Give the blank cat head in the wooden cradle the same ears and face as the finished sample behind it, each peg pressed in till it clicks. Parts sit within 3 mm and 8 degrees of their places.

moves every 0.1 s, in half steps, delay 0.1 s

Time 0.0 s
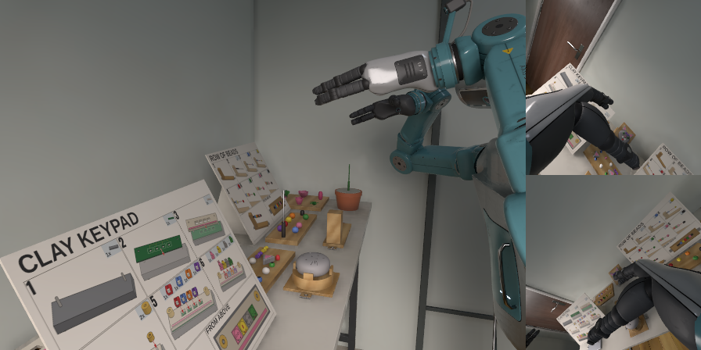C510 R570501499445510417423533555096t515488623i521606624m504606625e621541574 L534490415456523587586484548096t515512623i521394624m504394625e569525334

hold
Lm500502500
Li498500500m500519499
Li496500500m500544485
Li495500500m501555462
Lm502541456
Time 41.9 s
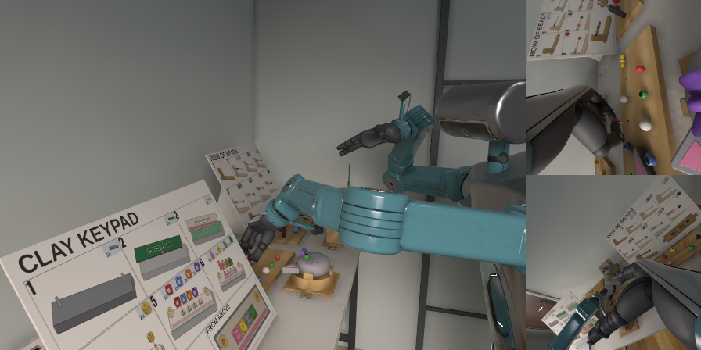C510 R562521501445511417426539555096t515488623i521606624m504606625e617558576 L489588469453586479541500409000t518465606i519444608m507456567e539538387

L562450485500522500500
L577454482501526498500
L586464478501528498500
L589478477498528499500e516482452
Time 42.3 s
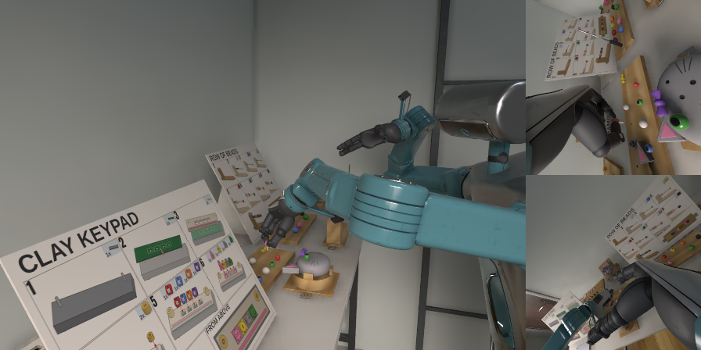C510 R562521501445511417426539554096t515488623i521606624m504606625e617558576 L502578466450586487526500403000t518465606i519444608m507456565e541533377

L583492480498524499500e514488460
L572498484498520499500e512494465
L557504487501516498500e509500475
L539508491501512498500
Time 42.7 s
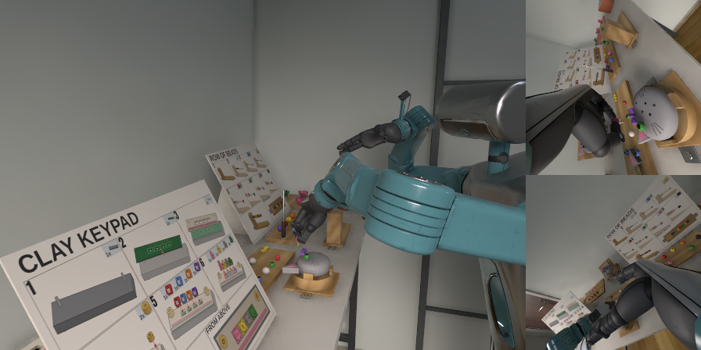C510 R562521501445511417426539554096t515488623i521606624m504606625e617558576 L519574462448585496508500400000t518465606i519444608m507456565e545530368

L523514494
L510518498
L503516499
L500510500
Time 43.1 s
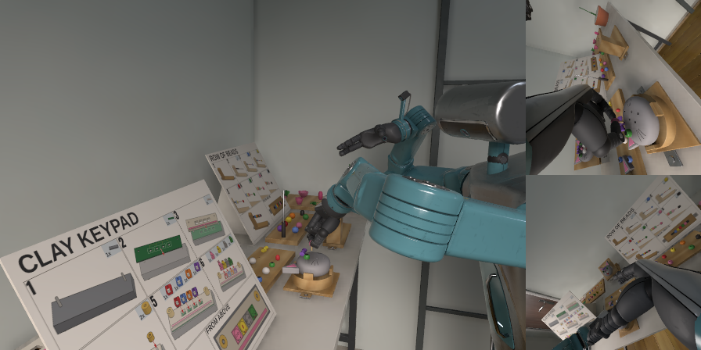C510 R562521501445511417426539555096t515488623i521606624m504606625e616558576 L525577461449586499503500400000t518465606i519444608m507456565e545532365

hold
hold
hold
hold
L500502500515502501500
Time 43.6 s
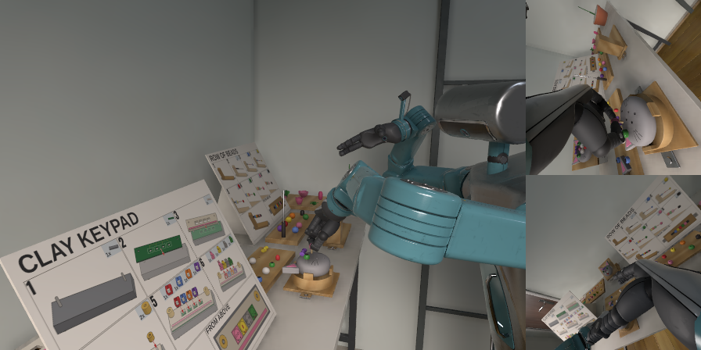C510 R562521501445511417426539555096t515488623i521606624m504606625e616558576 L525578461449586499503500400000t518465606i519444608m507456565e545532365

L503506499530502502500
L503506499524500501500
L502506501
L499506502502500501500
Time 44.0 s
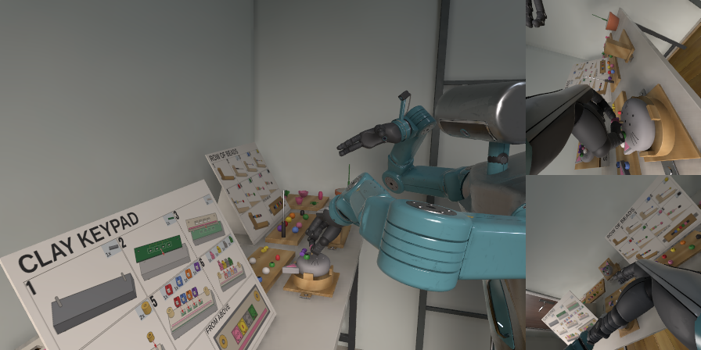C510 R562521501445511417426539555096t515488623i521606624m504606625e616558576 L525579462448584511502515401000t518465606i519444608m507456565e546538360

L500508500
L500508500
L500508500
L500510500
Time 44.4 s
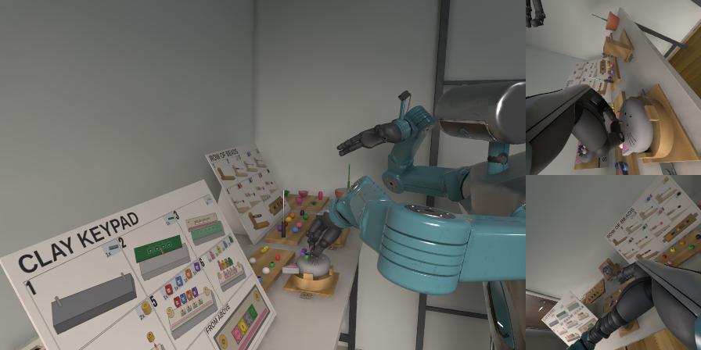C510 R563521501445511417426539555096t515488623i521606624m504606625e616558576 L525580462447584512502515401000t517465606i519444608m507456565e546539360

L500510500
L498510499
hold
L500500500i501504498m500499499
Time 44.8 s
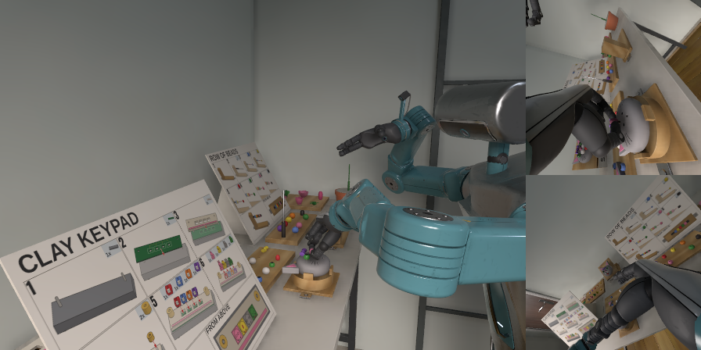C510 R562521501445512417426539555096t515488623i521606624m504606625e616558576 L525582461448584512502515401000t517465606i519444608m507456565e546540360

hold
hold
Lt500498499i500502499
Lt500499500i499500500m500501501
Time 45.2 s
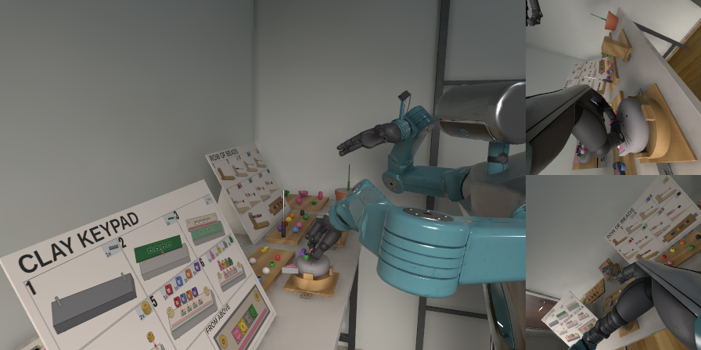C510 R562521501445511417426539555096t515488623i521606624m504606625e616558576 L525582462447584512502515401001t517465606i519444608m507455564e546540360

Lt500501500i500499500
Lt500502500i500498500
Lt500503500i500498500
Lt500503500i500497500
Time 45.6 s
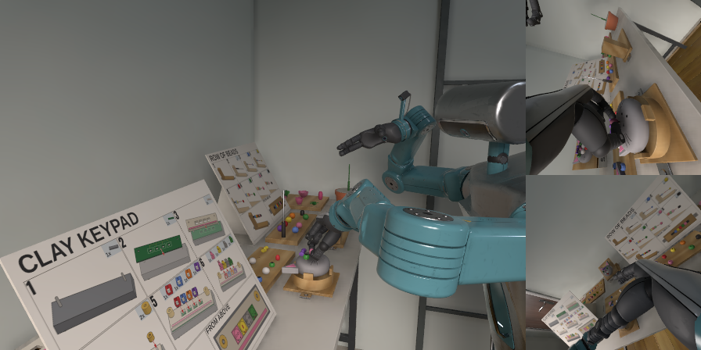C510 R562521501445511417426539555096t515488623i521606624m504606625e616558576 L525582462447584512502515401003t517467606i519442608m507456565e546540360

Lt500503500i499495500m500500501
Lt500501500m500500505
Lm500500506
Lm499500506
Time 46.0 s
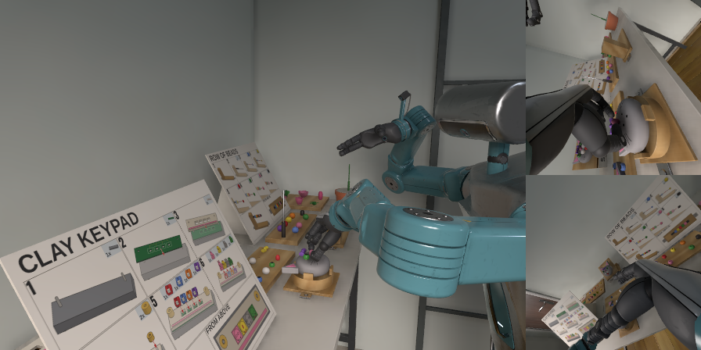C510 R562521501445511417426539555096t515488623i521606624m504606625e616558576 L525582462447584512502515401008t517470606i518437608m507457568e546540360

Lm499500504
L500496500
L500490500m500500502
L500480500
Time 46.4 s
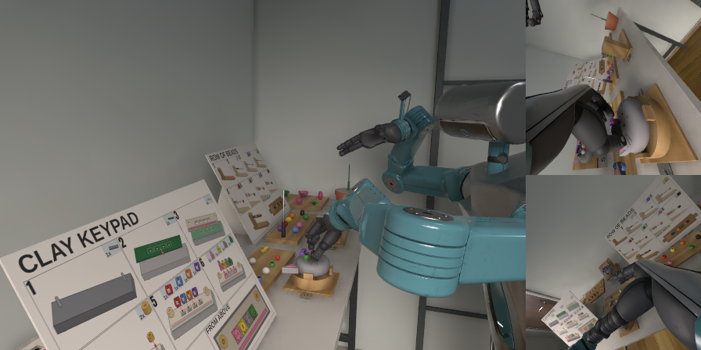C510 R562521501445511417426539555096t515488623i521606624m504606625e616558576 L525581462447584512502515401008t517470606i518437608m506457573e546540360

L496478503
L487478507498496499500
L475486514496492500500
L462492525494488499500e487482541
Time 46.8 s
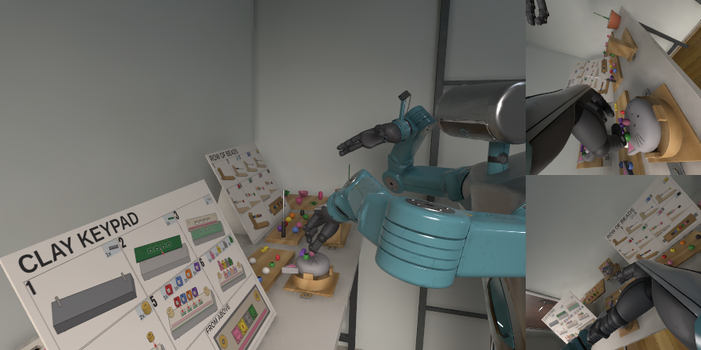C510 R562521501445511417426539555096t515488623i521606624m504606625e616558576 L522577463448585509505514401008t517470606i518437608m506457574e545537362

L446504533492484498500e483484557
L436518539488480496500e480490571
L436530541488480496500e481500574
L442538537490480497500
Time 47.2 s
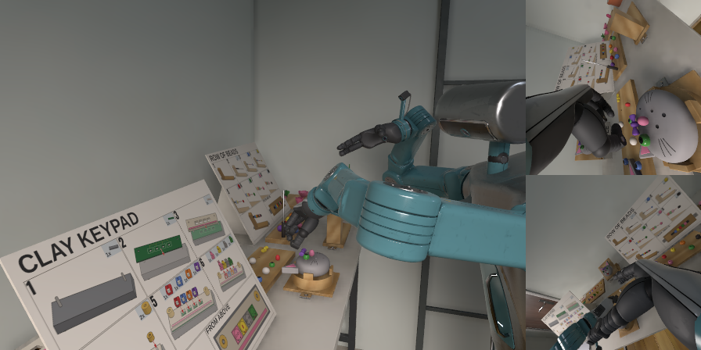C510 R562521501445512417426539555096t515488623i521606624m504606625e617558576 L512579469449586497516507402008t517470606i518437608m506457574e542534372

L453542529491482500500
L464538522493486501500
L476532515496492500500
L490526506
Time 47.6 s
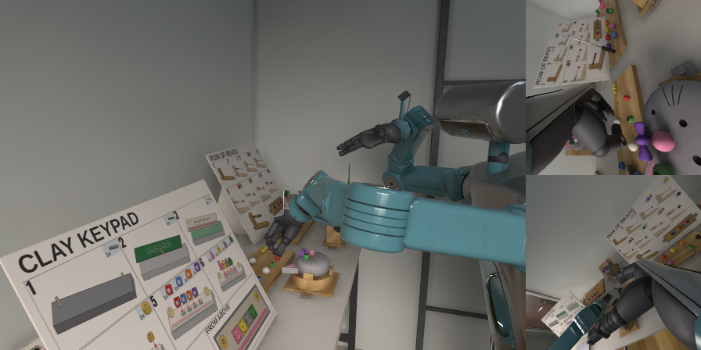C510 R562521501445512417426539555096t515488623i521606624m504606625e617558576 L502588475451586486528500404008t517470606i518437608m506457574e539538386

L497520501
L500510500
hold
hold
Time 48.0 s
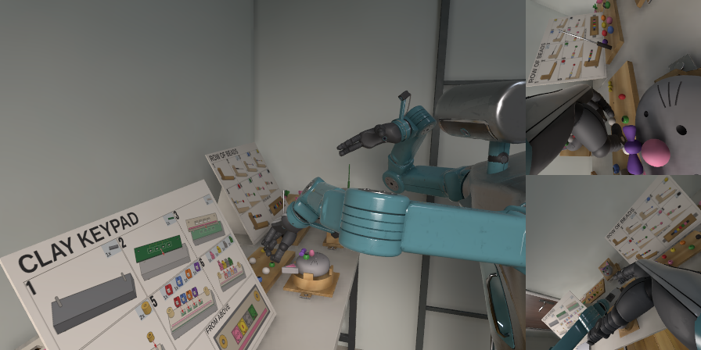C510 R562521501445511417426539555096t515488623i521606624m504606625e617558576 L502591475451586486528500404008t517470606i518437608m506457574e539539387

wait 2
L500508500
L502514501501498498500
L502518501
L502514501
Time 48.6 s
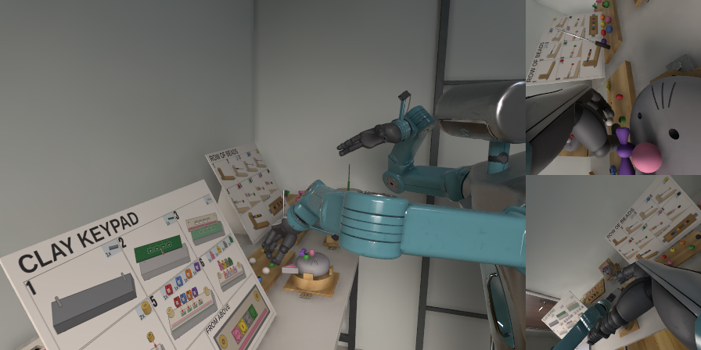C510 R562521501445512417426539555096t515488623i521606624m504606625e617558576 L502593475452587486529500404008t517470606i518437608m506457574e539541387

L500514500
L500512500
L500508500
hold
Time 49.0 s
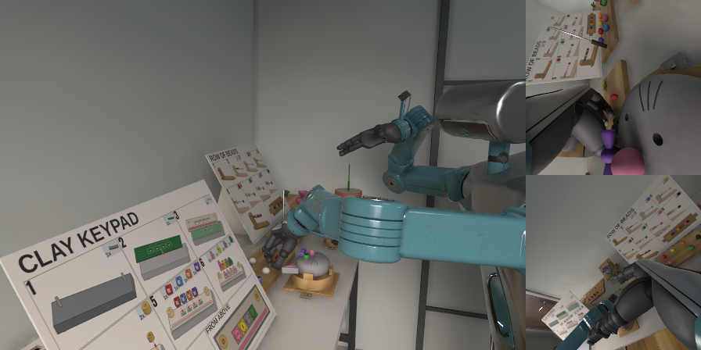C510 R562521501445512417426539555096t515488623i521606624m504606625e617558576 L502595475452587486529500404008t517470606i518437608m506457574e539542387

hold
Lt500497501i500503500
Lt500495500i501505500
Li501505500
Lt500501500i501506500
Li500501499
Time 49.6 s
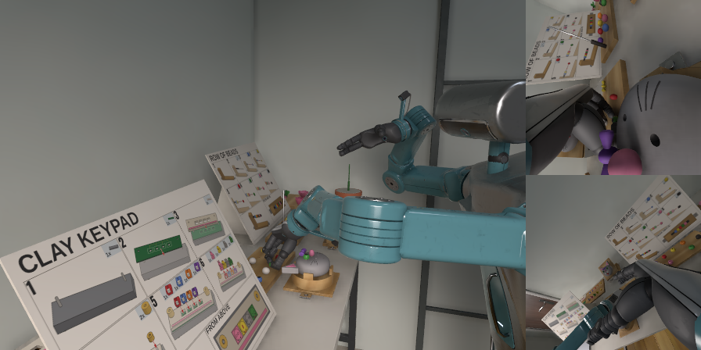C510 R562521501445511417426539555096t515488623i521606624m504606625e617558576 L502595475452587486529500404002t517466607i518441608m506457574e539542387

Lt500500499i500502498m500500499
Lt501496498i500502498m500500497
L500490500
L500480500i501503499m500500497
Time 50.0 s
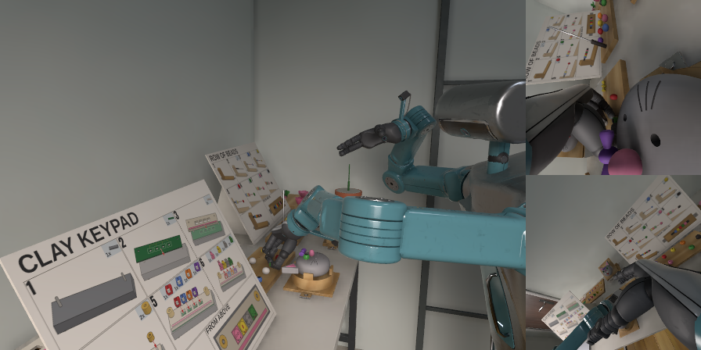C510 R562521501445511417426539555096t515488623i521606624m504606625e617558576 L502595475452587486529500404002t518467606i518442607m506457572e539542387

L501474498t500497499m500500497e503478499
L504472497500498500500m500500497
L514466494500490500500t500497499i500503499m500500497
L523462492500482500500m500500497
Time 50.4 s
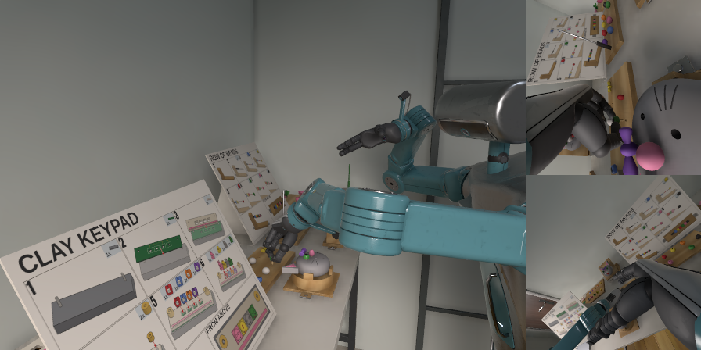C510 R562521501445511417426539555096t515488623i521606624m504606625e617558576 L502590475452587485530500404002t518466606i519442607m506457569e539539387

L533452488500474500500
L540446485500468500500t500496498i500504499m500499498
L549450481500466500500
L554458479498466499500e512456520
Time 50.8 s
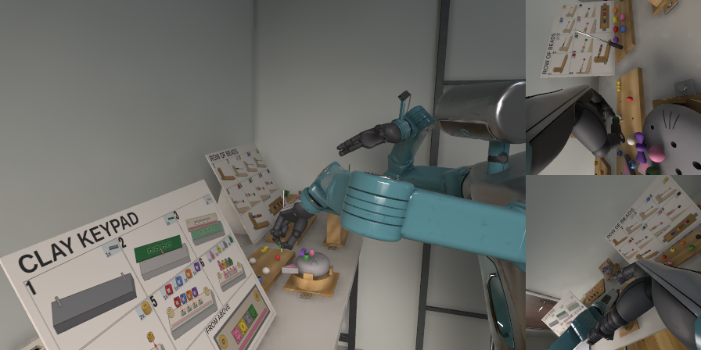C510 R562521501445511417426539555096t515488623i521606624m504606625e617558576 L509581472455587478546501411002t518466606i518443608m506456566e540532388

L555474477498468499500
L552490478500472500500
L541504483500478500500
L527510487498486499500
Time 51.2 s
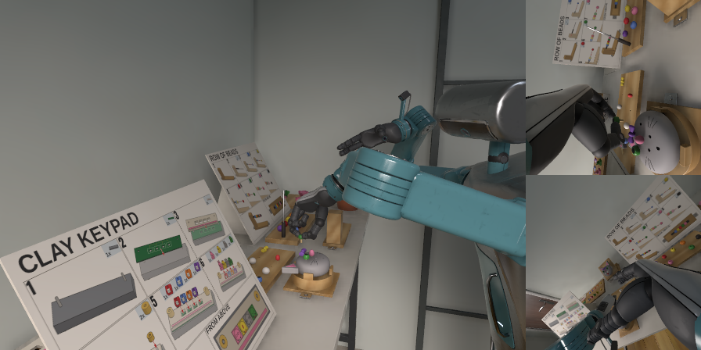C510 R562521501445511417426539555096t515488623i521606624m504606625e617558576 L522575466462587467567501425002t517466606i518443608m506456565e542525392

L514516494
L505520498498498499500
L500514500
L500506500
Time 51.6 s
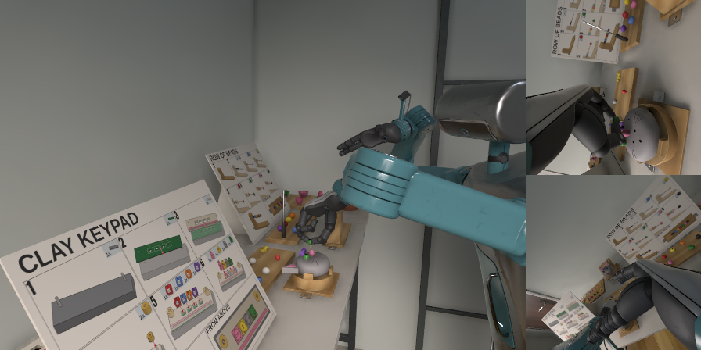C510 R562521501445512417426539555096t515488623i521606624m504606625e617558576 L525578465464587465570500428002t517466606i518443608m506456565e542526393

hold
hold
hold
L499502502505500507500
L499502502510500512500
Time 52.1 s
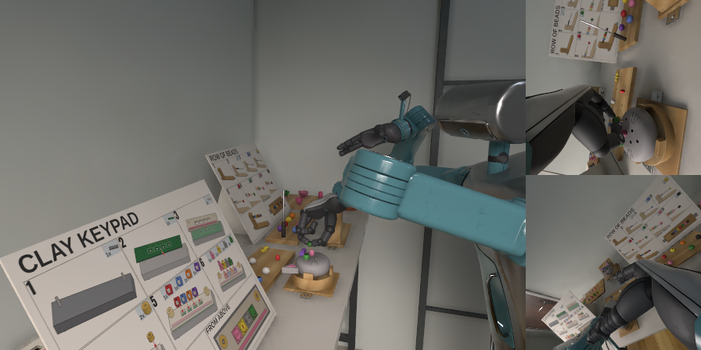C510 R562521501445511417426539555096t515488623i521606624m504606625e617558576 L525579465464586465570500428002t517466606i518443608m506456565e542527394

L502504501507500508500
L502504501
L500506500
L500506500
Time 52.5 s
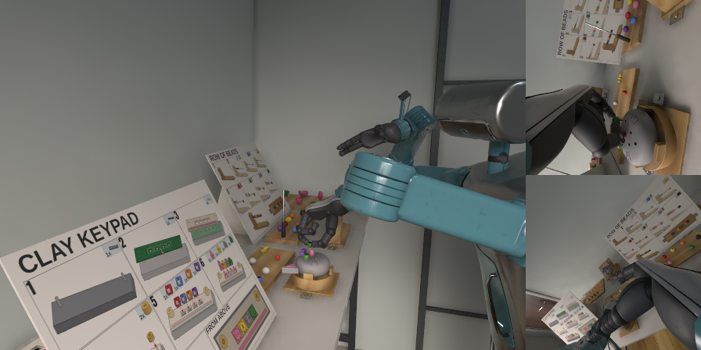C510 R562521501445511417426539555096t515488623i521606624m504606625e617558576 L525579466459586468570507429002t517466606i518443608m506456565e541528393

L500508500
L500508500
L500508500
L500508500
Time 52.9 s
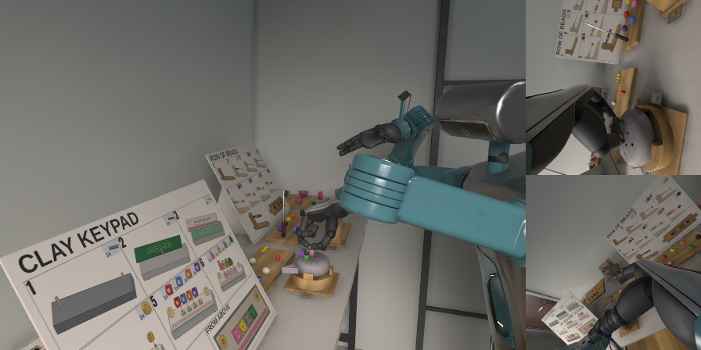C510 R562521501445511417426539555096t515488623i521606624m504606625e617558576 L524581466459586468570507429002t517466606i518443608m506456565e541529393

L500506500
hold
hold
Lt501497499i501503498m500500499
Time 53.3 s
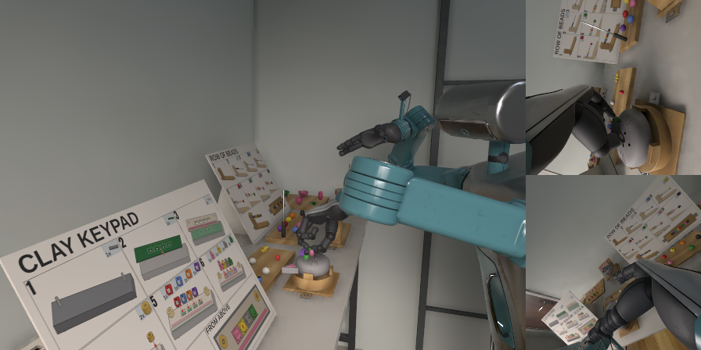C510 R562521501445511417426539555096t515488623i521606624m504606625e617558576 L524582465459586469570507429002t517466606i518443608m506456565e541529393

Lt500499500i500501500m500500499
Lt500501500i500499500m500500501
Lm500500501
Lt500502500i500498500
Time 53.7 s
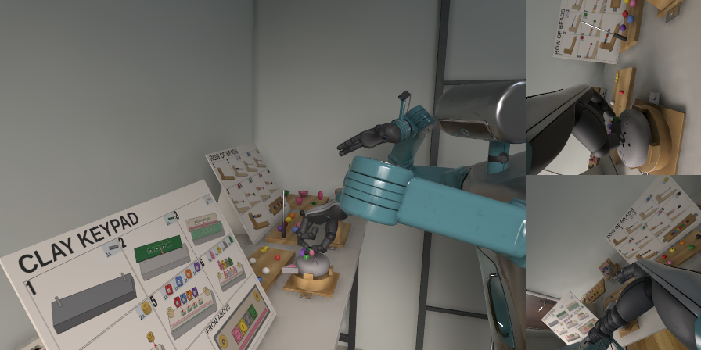C510 R562521501445511417426539555096t515488623i521606624m504606625e617558576 L524582465459586468570507429003t517467607i518442609m506456565e541529393

Lt500503500i500497500
Lt500505500i499493500m500500501
Lt500503500i499495499m500501505
Lt500501500m500500506
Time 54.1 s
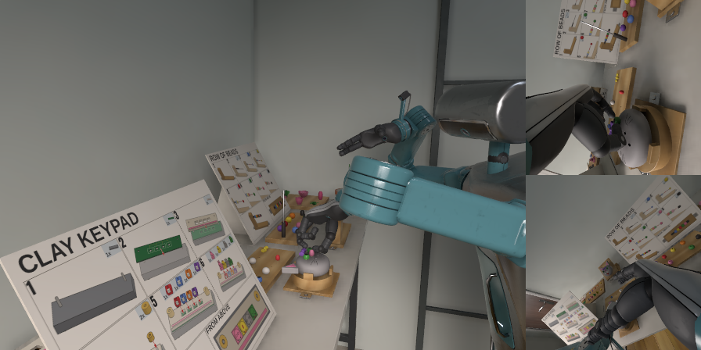C510 R562521501445511417426539555096t515488623i521606624m504606625e617558576 L524582465459586468570507429008t517470606i518438609m506456566e541529393

Lm500500506
Lm500500504
L500498500m500500502
L500494500m500500502
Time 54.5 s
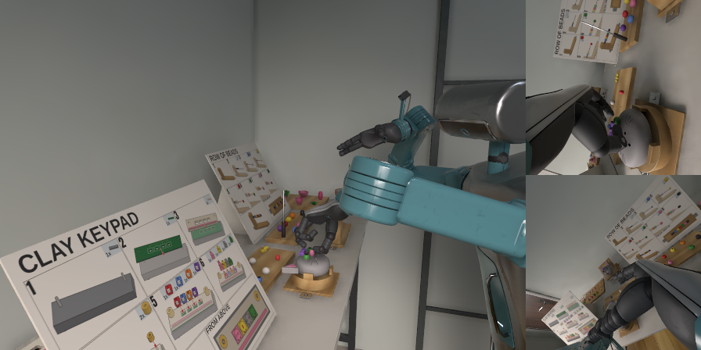C510 R562521501445511417426539555096t515488623i521606624m504606625e617558576 L524582465459586468570507429010t517471606i517435608m506456573e541529393

L500486500m500500501
L498478499e506480494
L491476500500506500500e505484487
L482480500500514500500e501496476
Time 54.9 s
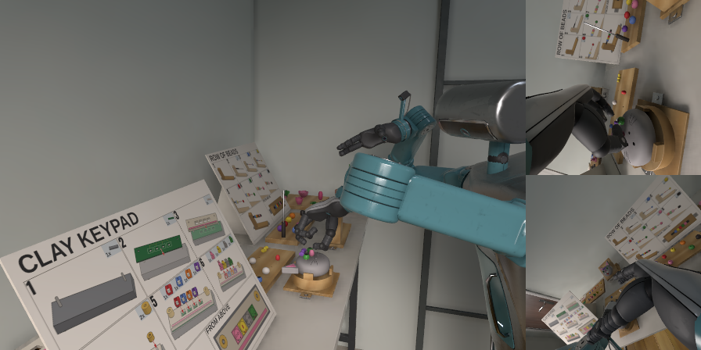C510 R562521501445511417426539555096t515488623i521606624m504606625e617558576 L524578465459586469569507428010t517471606i517435608m506456574e542526392

L471490498498524499500e499504463
L462498498498532499500
L458502498496536498500
L458504498496536498500
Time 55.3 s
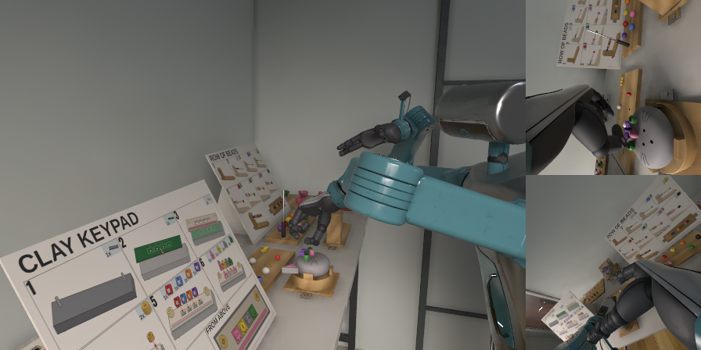C510 R562521501445512417426539555096t515488623i521606624m504606625e616558576 L517577465454586476555505416010t517471606i517435608m506456574e542528383

L458508498498536499500
L459514496498536499500
L462520496498536499500
L463522496498536499500
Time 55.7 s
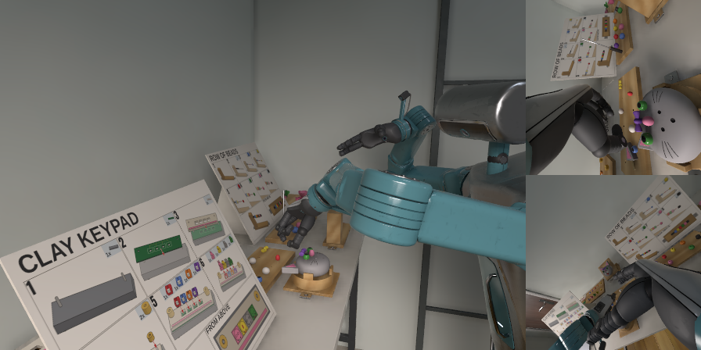C510 R562521501445511417426539555096t515488623i521606624m504606625e616558576 L509579465450586487531503405010t517471606i517435608m506456574e542533375

L464524499496536498500e501514480
L465526497496534498500e501514485
L467528498498532499500e499516493
L470528498498528499500e497520496
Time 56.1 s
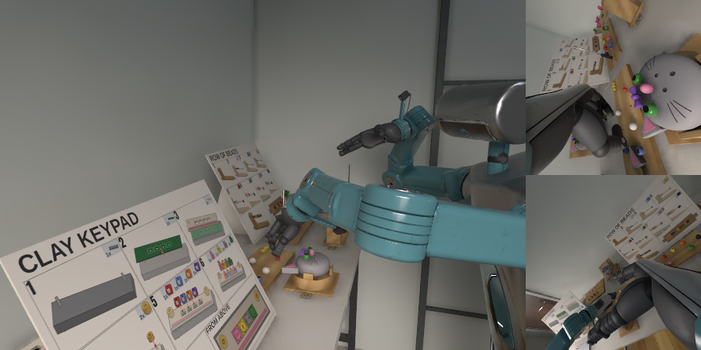C510 R562521501445511417426539555096t515488623i521606624m504606625e617558576 L501584465450586498506501400010t517471606i517435608m506456574e542537372

L480526499500518500500
L494524499
L500514500
L500506500
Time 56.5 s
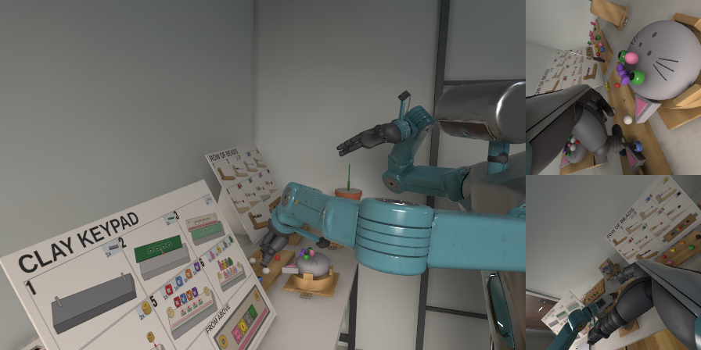C510 R562521501445512417426539555096t515488623i521606624m504606625e617558576 L498589465450586503495501400010t517471606i517435608m506456574e541540372

L500502500
hold
hold
L502506501498500499500
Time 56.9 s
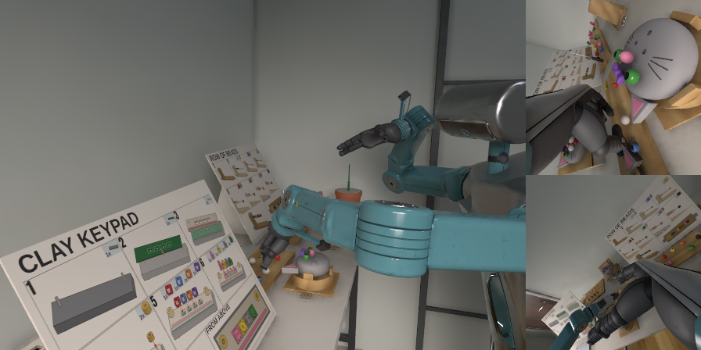C510 R562521501445511417426539555096t515488623i521606624m504606625e617558576 L498590465450586503495501400010t517471606i517435608m506456574e541540372

L502514501
L502516501
L502516501
L502514501
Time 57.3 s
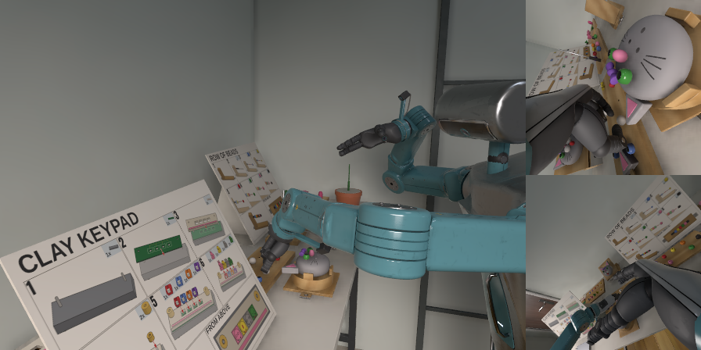C510 R562521501445512417426539555096t515488623i521606624m504606625e617558576 L498593465450587502495500400010t517471606i517435608m506456574e541541373

L500512500
L500506500
hold
hold
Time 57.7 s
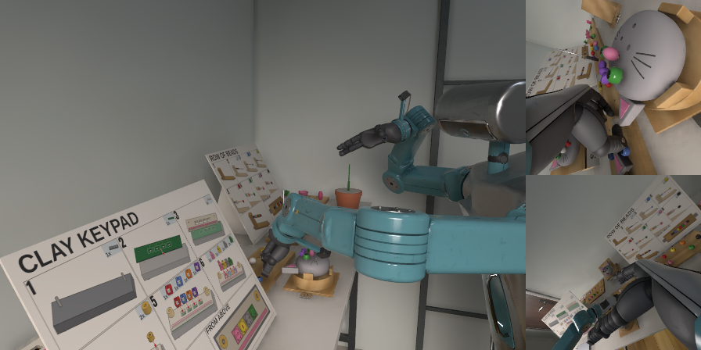C510 R562521501445511417426539555096t515488623i521606624m504606625e617558576 L498594465450587502495500400010t517471606i517435608m506456574e541542373

Lt500495500i500505500
hold
Li501505500
Lt500501500i501505500
Li500501499
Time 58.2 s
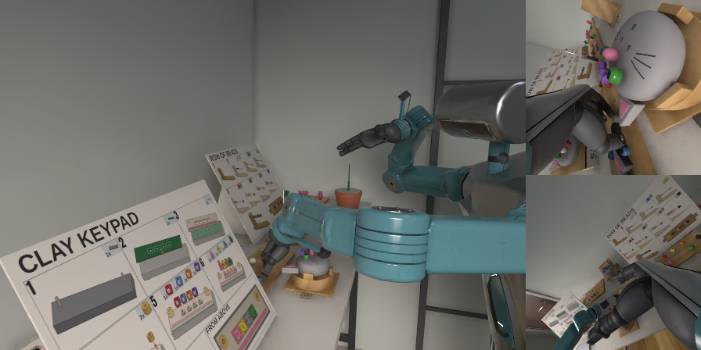C510 R562521501445511417426539555096t515488623i521606624m504606625e617558576 L498594465450587503495500400004t517468607i518440608m506456574e541542373

Lt500499498i500502498m500500498
L500496500m500500497
L500486500t501496498i501503499m500500497
L503474499t501497499m500500497
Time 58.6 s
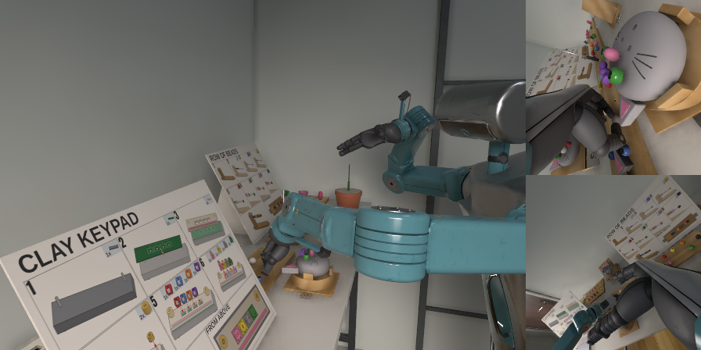C510 R562521501445511417426539555096t515488623i521606624m504606625e617558576 L498593465450587503495500400004t518468606i518440607m506456571e541542373

L504470497500502500500m500500497
L512468495500508500500m500500497
L524464493500516500500m500500497
L539456491500524500500
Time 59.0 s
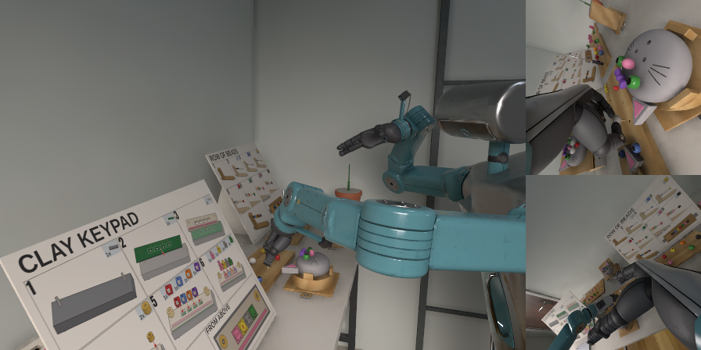C510 R562521501445511417426539555096t515488623i521606624m504606625e617558576 L500587465450587505491500400004t518467606i519440608m506456568e541540371

L548448487500532500500i500504498m500500497e513478471
L558448485500536500500e514482469
L566454483498536499500
L568470479498534499500
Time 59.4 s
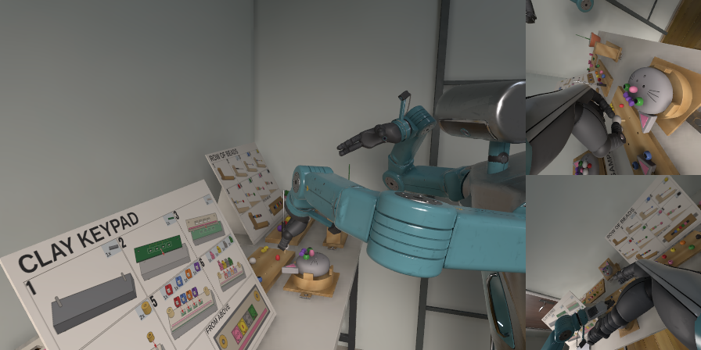C510 R562521501445511417426539554096t515488623i521606624m504606625e617558576 L513576462453586517465500406004t518467606i518440608m506456565e545536364

L567486481500532500500
L558500485500528500500
L542508488499520497500
L526514493499512497500
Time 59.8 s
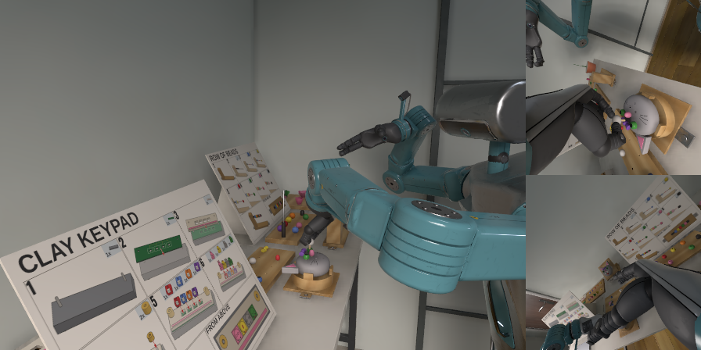C510 R562521501445511417426539555096t515488623i521606624m504606625e617558576 L525574459457586526447500415004t518467606i518440608m506456565e547538358

L513518498
L503516499
L498510499
hold
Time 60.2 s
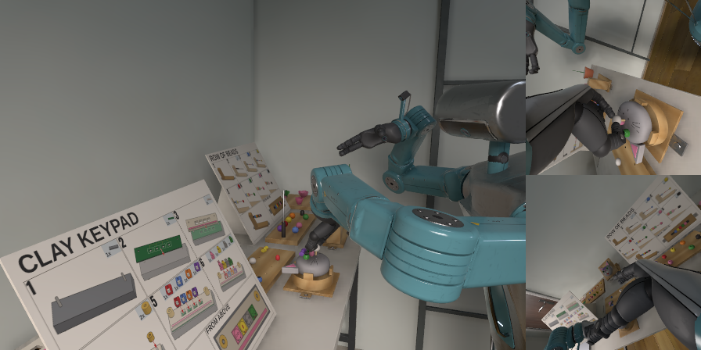C510 R562521501445512417426539555096t515488623i521606624m504606625e617558576 L527577459458587527446500416004t518467606i518440608m506456565e547540358

hold
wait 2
L502502501509500500500e505502491
L504504500517500498500
L503504499
